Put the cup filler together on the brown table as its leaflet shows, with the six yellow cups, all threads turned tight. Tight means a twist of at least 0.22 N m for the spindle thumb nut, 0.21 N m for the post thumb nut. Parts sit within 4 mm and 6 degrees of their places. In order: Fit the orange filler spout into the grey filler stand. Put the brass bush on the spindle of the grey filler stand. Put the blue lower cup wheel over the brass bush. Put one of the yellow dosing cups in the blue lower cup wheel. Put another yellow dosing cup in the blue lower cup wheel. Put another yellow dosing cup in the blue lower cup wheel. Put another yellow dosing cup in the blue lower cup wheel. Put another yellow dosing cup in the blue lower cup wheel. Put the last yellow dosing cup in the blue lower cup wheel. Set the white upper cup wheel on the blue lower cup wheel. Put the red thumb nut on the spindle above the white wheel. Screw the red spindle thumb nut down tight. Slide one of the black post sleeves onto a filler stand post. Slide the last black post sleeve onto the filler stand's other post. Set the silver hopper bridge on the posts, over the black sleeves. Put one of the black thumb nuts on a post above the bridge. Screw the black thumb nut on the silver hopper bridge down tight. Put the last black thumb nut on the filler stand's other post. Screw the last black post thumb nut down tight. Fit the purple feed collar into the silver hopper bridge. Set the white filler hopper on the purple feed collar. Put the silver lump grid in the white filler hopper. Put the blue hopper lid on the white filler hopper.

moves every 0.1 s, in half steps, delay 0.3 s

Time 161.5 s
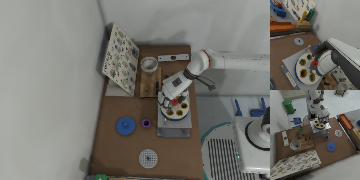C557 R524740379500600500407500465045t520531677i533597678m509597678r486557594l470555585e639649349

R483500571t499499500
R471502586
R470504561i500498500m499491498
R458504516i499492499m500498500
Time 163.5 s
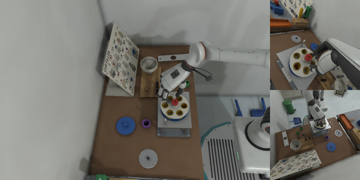C557 R522740391500600499407500464039t522536676i533597678m509596678r486557594l470555585e634649353

R528498444t506506500
R549498477t505509499
R549498517t501503500
R515500552t499500500
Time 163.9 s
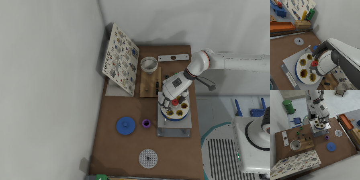C557 R525740379500600500406500465044t520532677i533597678m509597678r486557594l470555585e640649349

R483502573
R471504586t499499500
R468502561m499491498
R458502514i499491499m500498500
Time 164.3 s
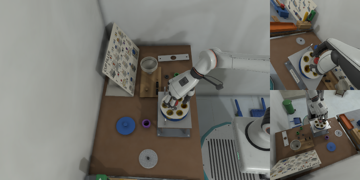C557 R530740383499600500407499464043t522537677i533597678m510605679r486557594l470555585e645649345

R460500482
R477500484i500499500m500501500
Ri500501500m500501500
hold
